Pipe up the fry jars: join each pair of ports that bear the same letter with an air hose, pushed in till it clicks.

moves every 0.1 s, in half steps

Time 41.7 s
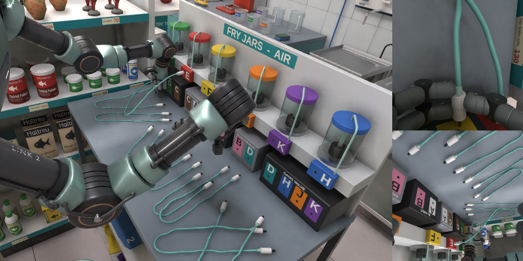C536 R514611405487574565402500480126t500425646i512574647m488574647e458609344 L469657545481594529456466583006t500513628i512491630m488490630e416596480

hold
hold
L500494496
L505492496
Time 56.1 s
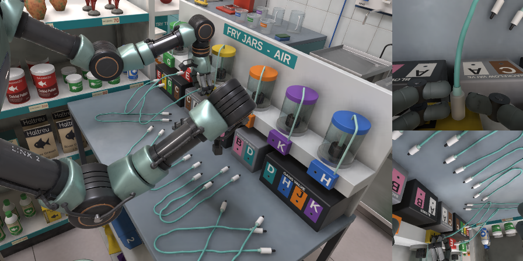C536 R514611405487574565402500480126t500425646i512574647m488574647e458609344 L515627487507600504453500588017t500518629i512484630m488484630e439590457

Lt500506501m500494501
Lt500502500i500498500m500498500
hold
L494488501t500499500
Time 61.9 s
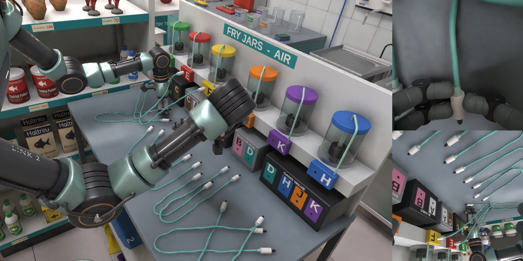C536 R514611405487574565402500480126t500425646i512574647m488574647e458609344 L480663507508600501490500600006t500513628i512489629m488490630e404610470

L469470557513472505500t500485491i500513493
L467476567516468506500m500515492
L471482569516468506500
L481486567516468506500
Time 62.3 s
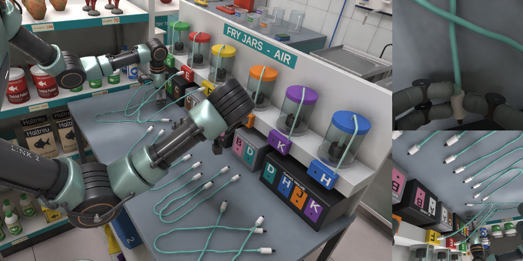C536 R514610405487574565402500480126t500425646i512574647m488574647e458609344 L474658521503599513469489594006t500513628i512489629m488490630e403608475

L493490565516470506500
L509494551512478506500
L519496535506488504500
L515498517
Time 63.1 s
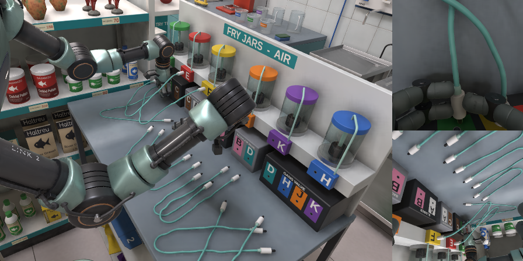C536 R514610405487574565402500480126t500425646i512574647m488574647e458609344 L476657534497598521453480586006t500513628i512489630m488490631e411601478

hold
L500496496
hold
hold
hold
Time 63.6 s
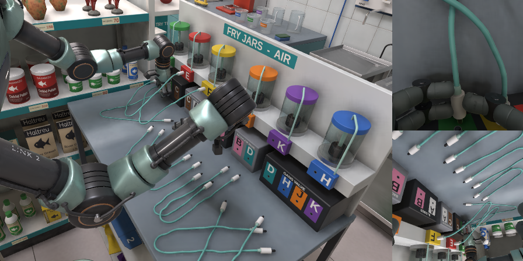C536 R514611405487574565402500480126t500425646i512574647m488574647e458609344 L476657534496598521453480586006t500513628i512489630m488490631e412601478

L501494497501506502500
L504492498499512503500
L506494499
L505496502
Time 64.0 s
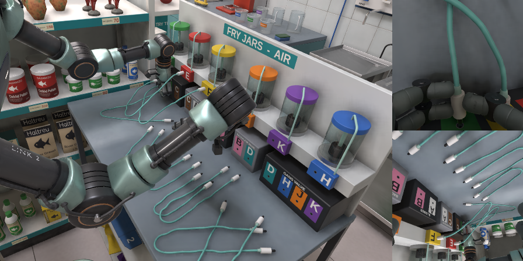C536 R514611405487574565402500480126t500425646i512574647m488574647e458609344 L477656534496598521458479589006t500513628i512489630m488490631e413600478

L505496502
L508496503
L512496506
L514494507
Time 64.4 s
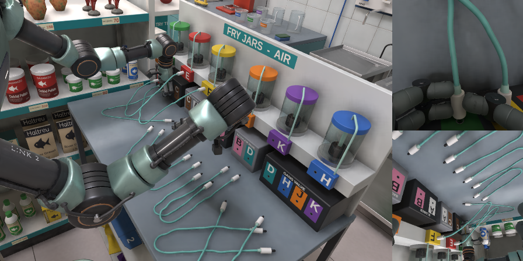C536 R514610405487574565402500480126t500425646i512574647m488574647e458609344 L479657535496598521458480589006t500513628i512489630m488490631e415598478

L518492509502502499500
L519494511
L524492513
L527490516
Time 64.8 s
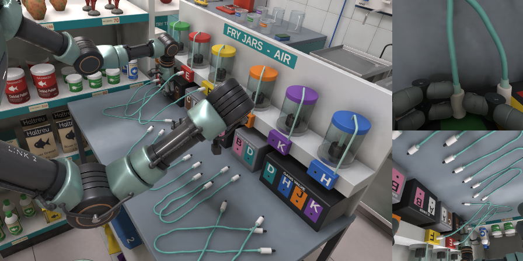C536 R513610405487574566402500480126t500425646i512574647m488574647e458609344 L480656536496598521459479589006t500512628i512489630m488490631e419596478

hold
hold
hold
L509496505
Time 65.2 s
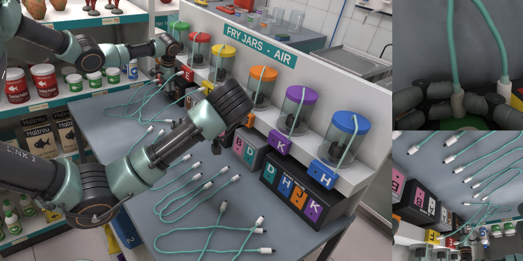C536 R514610405487574566402500480126t500425646i512574647m488574647e458609344 L481656536495598521459479589006t500512628i512489630m488490631e420594478

L497498499
L496500497
L496500497t500484490i500514493m500515491
hold
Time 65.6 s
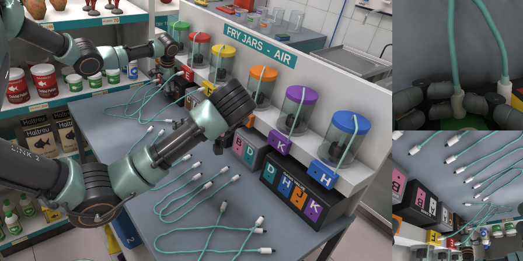C536 R515611405487574565402500480126t500425646i512574647m488574647e458609344 L480656536497598521459479589006t500513628i512489630m488490631e417597478

hold
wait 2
Lt500486491i500512493m500513492
L496500497t500494496i500504497m500504496
Lt500504501i500495500m500494499
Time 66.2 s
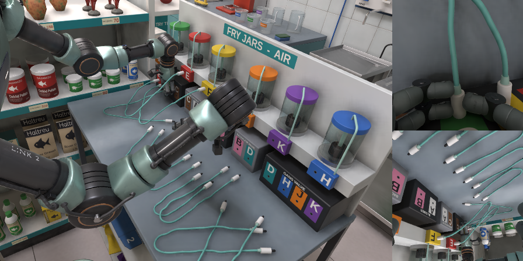C536 R514611405487574565402500480126t500425646i512574647m488574647e458609344 L480656536497598521459479589006t500513628i512489630m488490631e417597478

Lt500508501i500491501m500491500
Lt500508502i500491501m500491500
Lt500506501i500494501
Lt500502500i500498500m500498500
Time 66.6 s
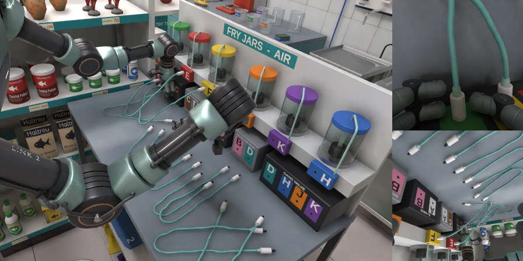C536 R514611405487574565402500480126t500425646i512574647m488574647e458609344 L480657536496598521459479589023t500521630i512480631m488480630e417597478

hold
L496484497t500499500
L491464495
L474444501499502498500
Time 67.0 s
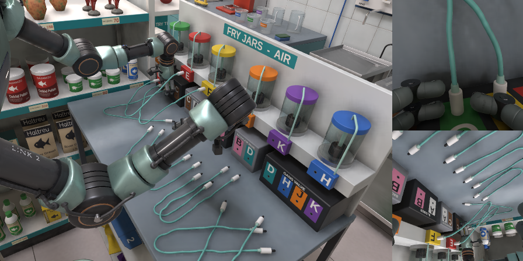C536 R514611405487574565402500480126t500425646i512574647m488574647e458609344 L480653536497598521459479589023t500521629i512480631m488480630e415598478

L447430514497506499500
L439414516496510497500
L451402504497510495500
L468396493498510492500
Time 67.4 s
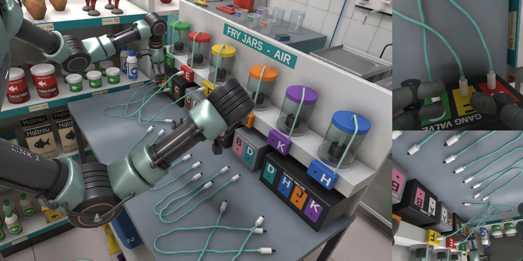C536 R514610406487574565402500480126t500425646i512574647m488574647e458609344 L469636538501598520464482591023t500520629i512480631m488480630e403598486

L481392483498510492500
L501406464499512494500
L525434441499512494500
L548468424500512491500
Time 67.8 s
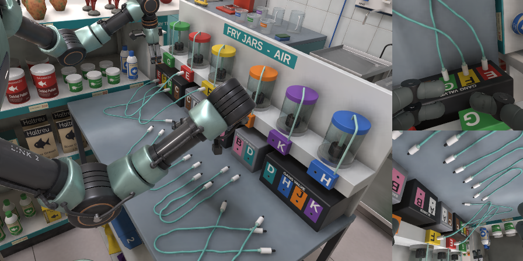C536 R514611405487575565402500480126t500425646i512574647m488574647e458609344 L469617531508598519471484594023t500520629i512480631m488480630e400595490

L560492416503512488500
L565508414502510490500
L565512414497510495500
L568516414496512497500
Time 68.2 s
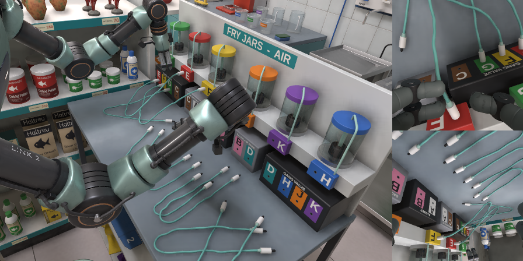C536 R514610405487575565402500480126t500425646i512574647m488574647e458609345 L483618513516597518478485596023t500520629i512480631m488480630e410602478

L565524418496512497500
L553546430496512500500
L532574456493512503500
L517596476488510508500
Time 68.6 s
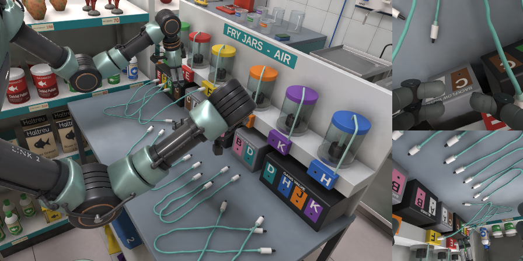C536 R514611405487574565402500480126t500425646i512574647m488574647e458609345 L495628498517598513487489599023t500520629i512480631m488480630e418606465

L505606491487510511500
L497608490487512511500
L492602479488510508500
L490584469492508506500
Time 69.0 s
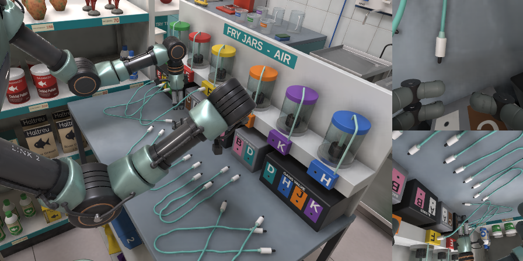C536 R514611405487575565402500480126t500425646i512574647m488574647e458609344 L495652495509600502495498600023t500520629i512480631m488480630e418608462

L487554464496508502500
L488528470
hold
L496498497
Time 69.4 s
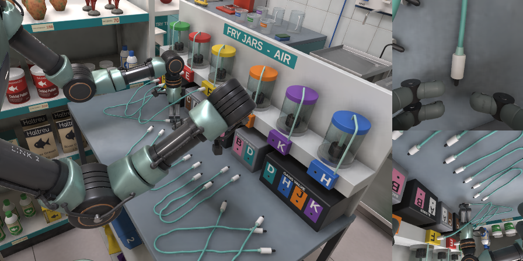C536 R514610405487574565402500480126t500425646i512574647m488574647e458609344 L493660490508600500499500600023t500520629i512480631m488480630e415611458

hold
hold
hold
L483496497497502499500
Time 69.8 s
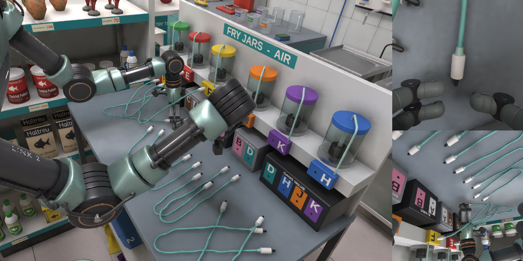C536 R514611405487574565402500480126t500425646i512574647m488574647e458609344 L493660490508600500499500600023t500520629i512480631m488480630e415611458

L468498498497506499500
L462506498498506501500
L465514497498504501500
L480518496
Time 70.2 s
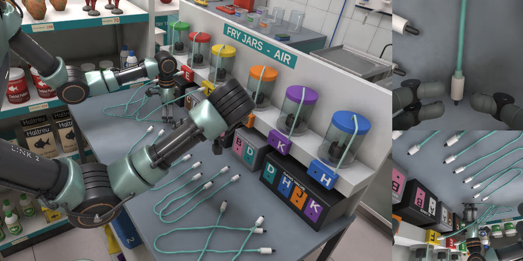C536 R514610405487574565402500480126t500425646i512574647m488574647e458609344 L487661490508600498502502600023t500520629i512480631m488480630e409614460

L493522499500502500500
L499518498
L499514498
L497506499
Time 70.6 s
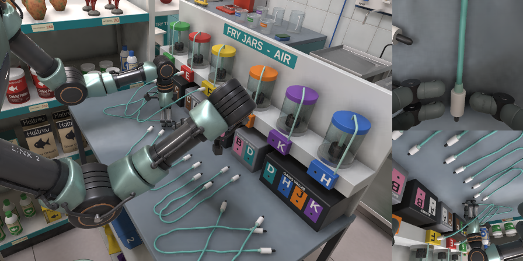C536 R514611405487574565402500480126t500425646i512574647m488574647e458609344 L486666490508600498503502600023t500520629i512480630m488480630e408614459

hold
Li500500501
hold
Lt500497500i500503501m500504500
Lt500496500i500504501m500505500
Lt500496500i500504501
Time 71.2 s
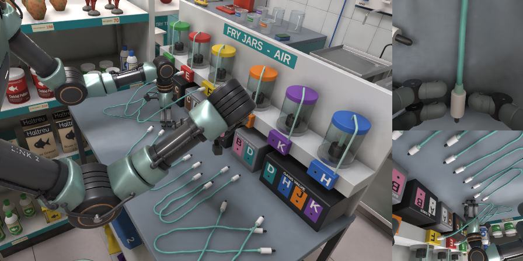C536 R514611405487574565402500480126t500425646i512574647m488574647e458609344 L486666490508600498503502600018t500518629i512482630m488483630e408614459

Lt500497500i500504500m500505500
Lt500497500i500504500m500505500
Lt500497500i500504501m500505500
Lt500502500i500504501m500499500
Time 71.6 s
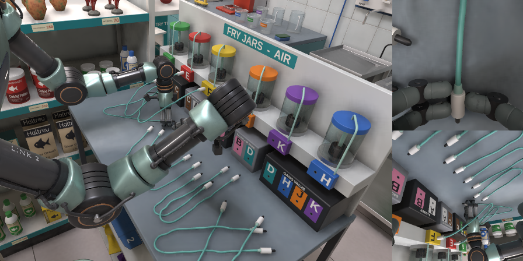C536 R514611405487574565402500480126t500425646i512574647m488574647e458609344 L486666490508600498503502600010t500515629i512487630m488487631e408614459

Li500501501m500499500
Lt500494497i500504498m500506497
Lt500487493i500508495m500512494
L498496501t500483489i500512493m500515492
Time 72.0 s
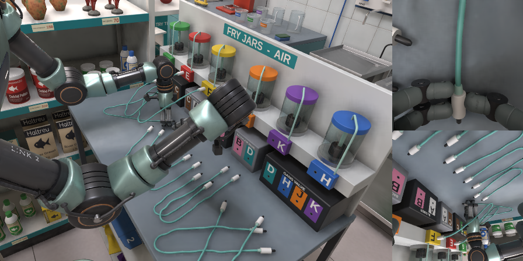C536 R514611405487574565402500480126t500425646i512574647m488574647e458609344 L486666490508600498503502600007t500514628i512489629m488489630e408614459

L497478499501498497500t500484490
L499452498502496495500i500512494
L497424499505492491500
L496402497507488488500m500514492
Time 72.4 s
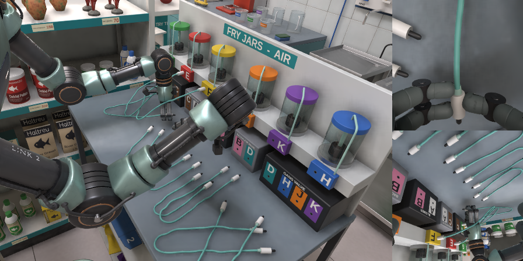C536 R514611405487574565402500480126t500425646i512574647m488574647e458609344 L486657490512599500500500600006t500513628i512489629m488489630e406615460

L495396498508486485500t500485490i500513493
L496392500509484482500
L496394502509484482500
L494396510507484483500
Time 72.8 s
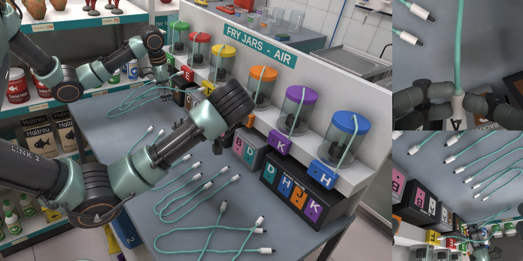C536 R514611405487574565402500480126t500425646i512574647m488574647e458609344 L485634490524597509488494599006t500513628i512490629m488489630e404614463

L484418536505482491500
L476442565501480497500
L470476585495480504500
L469500597493482508500
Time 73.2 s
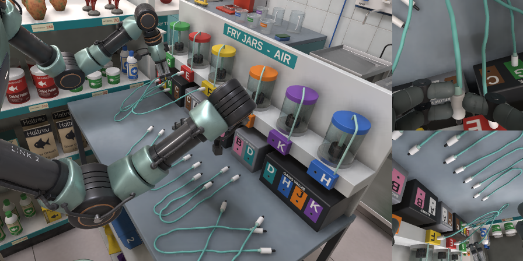C536 R514611405487574565402500480126t500425646i512574647m488574647e458609344 L481622503525596514474493596006t500513628i512490630m488489630e401607476

L470510599491484509500
L467510598492484511500
L467512593492486511500
L466510596492484511500
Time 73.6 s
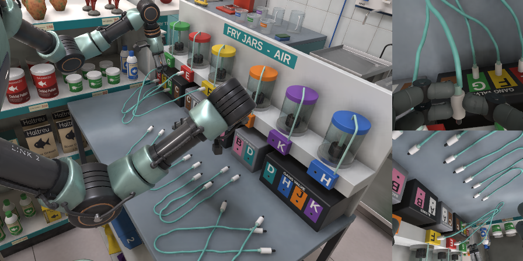C536 R514611405487574565402500480126t500425646i512574647m488574647e458609344 L475625525516598509463498593006t500513628i512490630m488489630e399598488

L469510597492484511500
L473510593494486510500
L486506573495490507500
L503502547498494505500
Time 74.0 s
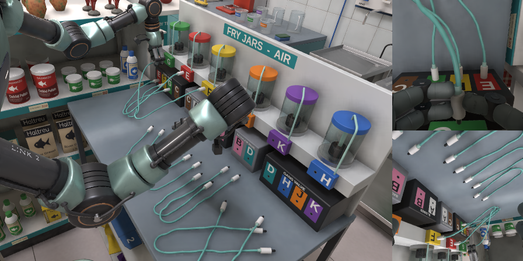C536 R514611406487575565402500480126t500425646i512574647m488574647e458609344 L470627545509600504454501589006t500513628i512490630m488489630e404588493

L507498519
hold
L496496497
hold
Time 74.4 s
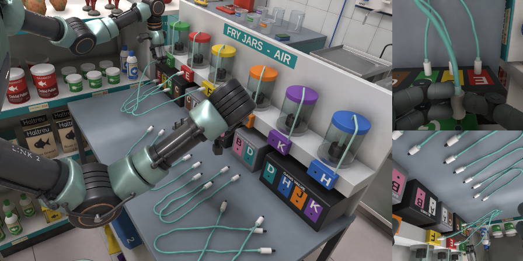C536 R514611405487574565402500480126t500425646i512574647m488574647e458609344 L471628548507600504453500588006t500513628i512490630m488489630e408586493

hold
hold
hold
L503494496499502503500
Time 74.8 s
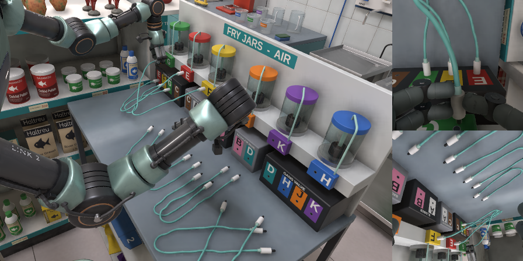C536 R514611405487574565402500480126t500425646i512574647m488574647e458609344 L470628548507600504453500588006t500513628i512490630m488489630e408586493

L505492496497504504500
L505494497
L506496499
L507496501
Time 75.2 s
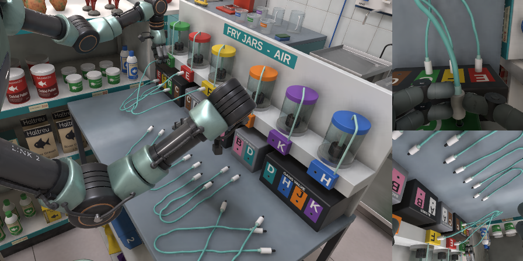C536 R514611405487575565402500480126t500425646i512574647m488574647e458609344 L472627548506600503454500589006t500513628i512490630m488489630e411584493

L508496503
L511496504
L514496507
L518496509500500500500
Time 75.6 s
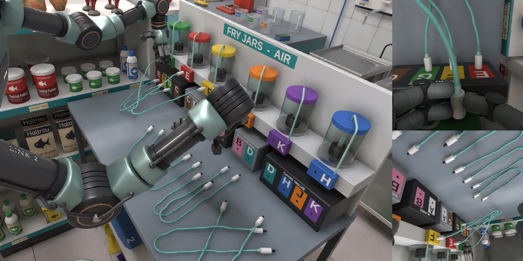C536 R514610405487574565402500480126t500425646i512574647m488574647e458609344 L474627549505600502454500589006t500512628i512490630m488489630e414581493

L520496510
L524496513
L525496515
L521494512
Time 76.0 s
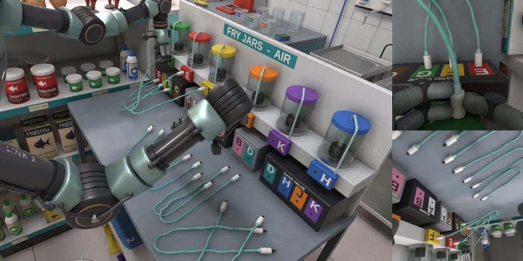C536 R513610405487574566402500480126t500425646i512574647m488574647e458609345 L475627550504600502454501589006t500512628i512489630m488489630e418576492

hold
hold
hold
L509498505
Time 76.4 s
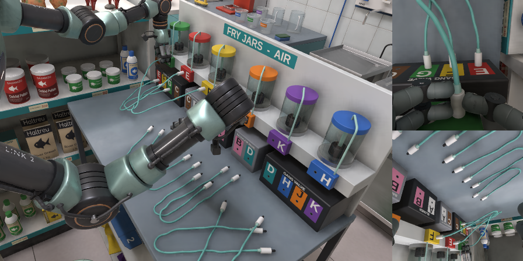C536 R513610405487574566402501480126t500425646i512574647m488574647e458609344 L475627550505600502454500589006t500512628i512489630m488489630e419576492

L497500499
L496500497
L496500497
hold
